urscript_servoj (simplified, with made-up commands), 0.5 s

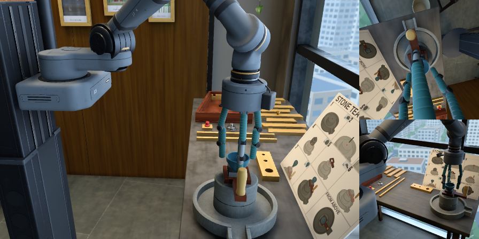R joints 1 30 44 90 -14 53 17, 575 -213 168, 0 0 -100, -88 -48 0, 74. Torso joints 824. Base. Camera 480 -914 545, -7 93 -37, 100 7 0
servoj([0.0150, 0.5153, 0.7741, 1.5724, -0.2504, 0.9314, 0.2961])
rq_move(107)
set_torso([0.824])
set_base([0.000, 0.000, 0.0000])

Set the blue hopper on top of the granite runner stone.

servoj([0.0222, 0.5044, 0.7220, 1.5695, -0.2698, 0.9969, 0.2801])
